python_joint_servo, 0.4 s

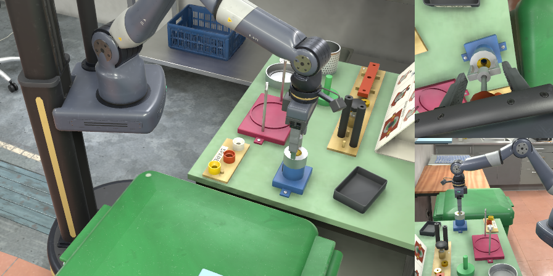R joints 32 49 55 -1 76 169, 549 -316 988, -1 0 -100, -35 -94 0, 65. Torso joints 510. Base. Camera 387 -1291 1768, -4 78 -63, 100 6 0
arm.servo_j([0.556, 0.863, 0.954, -0.012, 1.325, 2.949])
arm.gripper.move(0.065)
torso.move(0.510)
base.move(0.000, 0.000, 0.000)

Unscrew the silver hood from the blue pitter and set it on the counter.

arm.servo_j([0.555, 0.862, 0.955, -0.014, 1.324, 2.951])
arm.gripper.move(0.045)
